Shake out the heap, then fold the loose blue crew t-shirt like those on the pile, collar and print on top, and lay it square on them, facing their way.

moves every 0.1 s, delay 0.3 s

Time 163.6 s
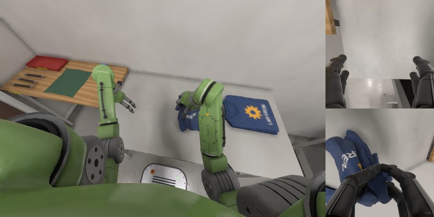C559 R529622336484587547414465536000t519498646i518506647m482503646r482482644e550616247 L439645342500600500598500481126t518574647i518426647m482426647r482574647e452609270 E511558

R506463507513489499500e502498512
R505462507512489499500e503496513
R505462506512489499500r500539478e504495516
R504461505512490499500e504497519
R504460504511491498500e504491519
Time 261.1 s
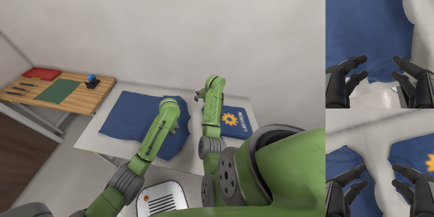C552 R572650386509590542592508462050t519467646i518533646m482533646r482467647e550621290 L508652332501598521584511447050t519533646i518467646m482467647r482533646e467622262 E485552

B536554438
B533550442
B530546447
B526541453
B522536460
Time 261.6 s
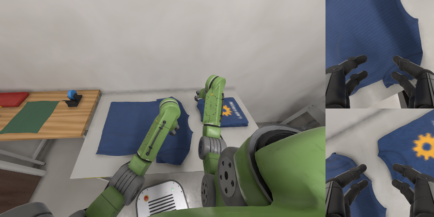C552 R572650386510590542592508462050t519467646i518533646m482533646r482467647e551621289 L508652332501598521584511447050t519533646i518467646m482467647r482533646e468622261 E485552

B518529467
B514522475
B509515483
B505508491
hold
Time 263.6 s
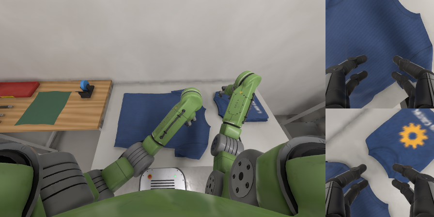C558 R609648364520590538580508440050t519467646i518533646m482533646r482467647e565619276 L534650328506598520568511428050t519533646i518467646m482467647r482533646e478620268 E500558

hold
R496497501500497500500 L490496503500497499500
R493495503500494499500 L480493507500493499500
R489493506500491499500 L469490513500488498500
R485492509499489499500e500499503 L461488517501485498500e484491500
R483491511499487498500 L457487520501484498500
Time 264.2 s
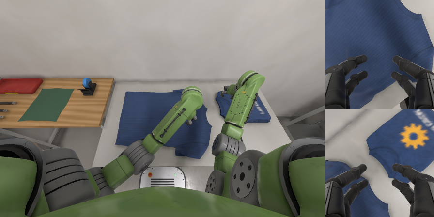C558 R608647365519590538582507443050t519467646i518533646m482533646r482467647e565618276 L530649330506598520571510430050t519533646i518467646m482467647r482533646e476619268 E500558

R482492511499487498500 L456488521500484498500
R482494511499487499500 L457489522500484498500
R481493512500487499500 L458489522501484498500
R481493513500487499500 L457491523501484498500
R480494513500487499500 L457491524500484498500
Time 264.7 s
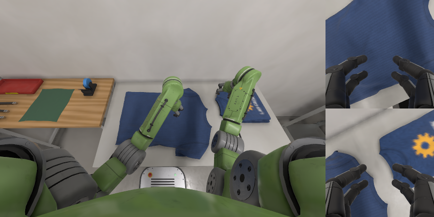C558 R600645370512591540592504462050t519467646i518533646m482533646r482467647e565617279 L509644340505597522588506453050t519533646i518467646m482467647r482533646e468616269 E500558

R479494514499487499500 L458492525500484499500
R478495514499487499500 L459493525501484499500
R478496515500487499500 L459495525501484498500
R478497515500487499500 L458496526501484498500
R477497515500489499500 L458497526501486498500
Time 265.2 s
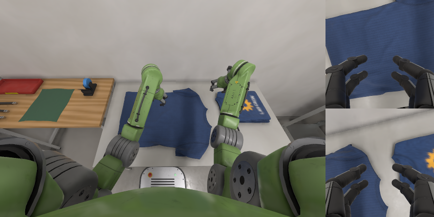C558 R590642378505591541599502485050t519467646i518533646m482533646r482467647e564614285 L487640354502597523598503481050t519533646i518467646m482467647r482533646e463613274 E500558

R476497516500492499500 L459498527502489499500
R475499516500495499500 L459499528503494500500
R474499517 L460500529503498500500
R474499518 L459500530503500500500
R473499519 L460500531504500501500
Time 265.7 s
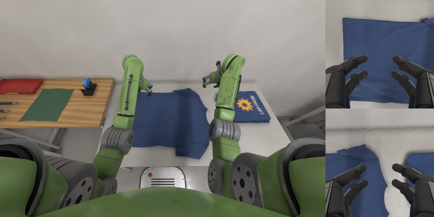C558 R577641387499592540600500503050t519467646i518533646m482533646r482467647e561611291 L466639368500597525600500503050t519533646i518467646m482467647r482533646e457610283 E500558

R471498520 L460501532504500501500
R470498520 L461502533504501501500
R470499520 L461503535504501500500
R470499520 L463503534
R475499517 L469502528503500501500
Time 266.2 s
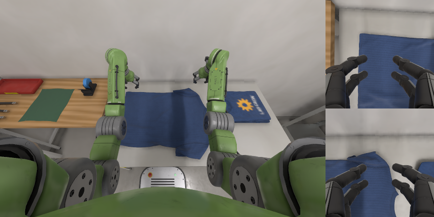C559 R565641397499592540600499503050t519467646i518533646m482533646r482467647e557608297 L447639384499596528600500503050t519533646i518467646m482467647r482533646e451608292 E500558

R482499512 L478502520503500501500
R491499505 L490501510
R498498500 L498499502
hold
hold
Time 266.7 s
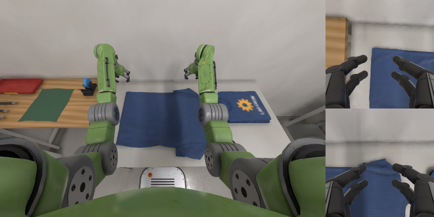C559 R552641406500592540600499503050t519467646i518533646m482533646r482467647e552603305 L431641399500595531600499503050t519533646i518467646m482467647r482533646e443602304 E500558

hold
hold
R501500499 L501500499
R502500499 L502500499
hold
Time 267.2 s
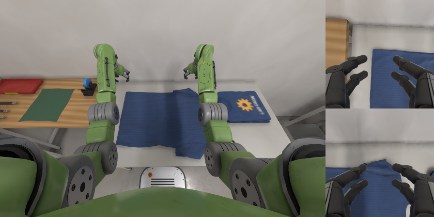C559 R552641406499591541600499503050t519467646i518533646m482533646r482467647e551603305 L431641399499595532600500503050t519533646i518467646m482467647r482533646e442602305 E500558

hold
hold
hold
R500501499e500499502 L500501499e499503503
R500506499e500504501 L500506499e499509503
R500514498e501512502 L501514499e499514502
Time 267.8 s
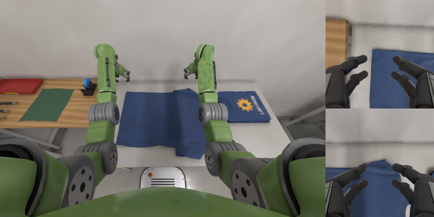C559 R552642406499591541600500503050t519467646i518533646m482533646r482467647e552603305 L431642399499595532600500503050t519533646i518467646m482467647r482533646e443602304 E500558

R500521498e500517501 L501521499e500517500
R500519499e500516501 L500519499e500516500
R500516499e500514502 L500515498e499515501
R500513499e500513502 L500512498e499514502
R500514498e500514502 L501514498e499514502
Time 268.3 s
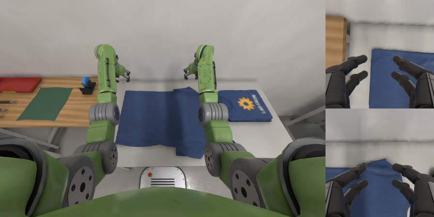C559 R552642406499591541600500503050t519467646i518533646m482533646r482467647e552603305 L431643399499595532600500503050t519533646i518467646m482467647r482533646e443603305 E500558

R501513498e500514502 L500514499e500513502
R501514499e500514502 L500514499e500513501
R500514499e501514503 L500513499e499513502
R500514499e500514502 L501514499e499514502
R500514498e500514502 L501514499e499515502
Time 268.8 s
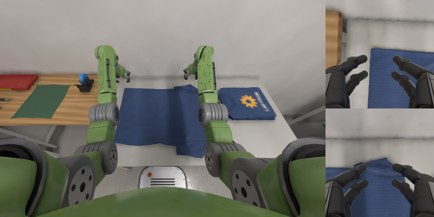C559 R552643406499591541600499503050t519467646i518533646m482533646r482467647e552604305 L431643399499595532600500503050t519533646i518467646m482467647r482533646e443604305 E500558

R500514498e500514502 L500514498e499515502
R500514498e501514502 L500514498e499514502
R500513499e500513502 L500513499e499513502
R500513499e500513502 L500513499e499513502
R500509499e501512503 L500509499e499512502
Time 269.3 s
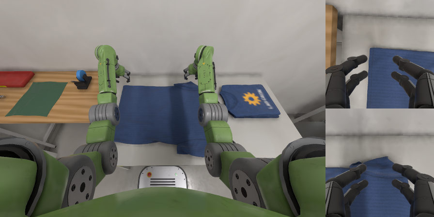C559 R552643406499591541600500503050t519467646i518533646m482533646r482467647e552604305 L431643399499595532600500503050t519533646i518467646m482467647r482533646e443604304 E500558

Re501507503 Le499507502
R501499499
hold
hold
hold
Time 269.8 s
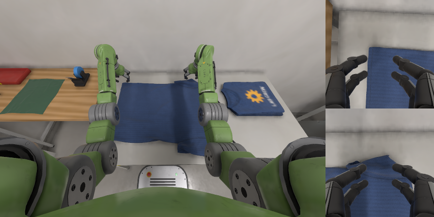C559 R552641406499591541600500503050t519467646i518533646m482533646r482467647e552603305 L431642399499595532600500503050t519533646i518467646m482467647r482533646e443603305 E500558

R504503504t500504500i500497500m500496500r500504500 L500503504
R508507509t500508499i500489498m500488498r500512498 L498507510t500492499i500512498m500512498r500488498
R511512514t500501500i500499500m500499500r500502500 L497513516t500498500i500502500m500502500r500498500
R513516516t500507499i500491499m500491499r500509498 L496518519t500493499i500510498m500510498r500490498
R512518515t500498501i500503501m500503501r500497501 L497520517t500501501i500497501m500497501r500503501
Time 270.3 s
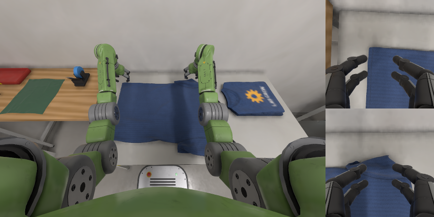C558 R553642407499591541600499503046t519469646i518531646m482531646r482469647e553602307 L431642401499595532600500503049t519533646i518468646m482468646r482533646e442602307 E500558

R509519512r500497501 L498521513
R506521509 L499523508
R504522506t500499500 L500524505
R502520503 L500521502
R501516501 L500515500
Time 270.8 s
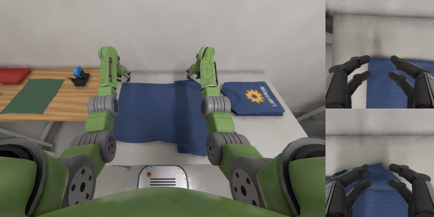C559 R559652415499592540600500503041t519471647i518528646m482528646r482472647e555599312 L429653409499595532600500503041t519529647i518472646m482472646r482529646e441599313 E500558

R500508500 L500508499
hold
L500499498
hold
hold
